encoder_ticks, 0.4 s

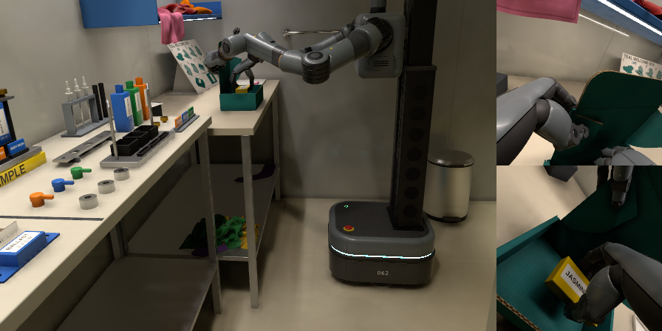R joints 60 22 -55 94 24 -99 56, 616 3 880, 0 -25 -97, 100 6 -2, 50, tips 16 14 123, 27 81 125, 6 80 125, -15 78 121. L joints 50 53 -36 95 81 -43 56, 700 82 986, -1 -82 -57, -100 3 -2, 1, tips 16 -34 123, 24 -51 124, 6 -51 123, -13 -51 120. Torso joints 546. Base. Camera 263 1885 1187, 17 -93 -33, -98 -16 -5
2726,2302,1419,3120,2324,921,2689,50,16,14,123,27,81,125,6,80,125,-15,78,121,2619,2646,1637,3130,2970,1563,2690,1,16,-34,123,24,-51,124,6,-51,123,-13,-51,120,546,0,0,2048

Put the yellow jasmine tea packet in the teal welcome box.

2711,2304,1409,3118,2313,940,2689,35,17,26,122,27,75,124,6,75,124,-15,77,121,2620,2645,1636,3129,2969,1563,2690,0,20,-67,107,22,-31,113,6,-34,111,-13,-50,119,546,0,0,2048
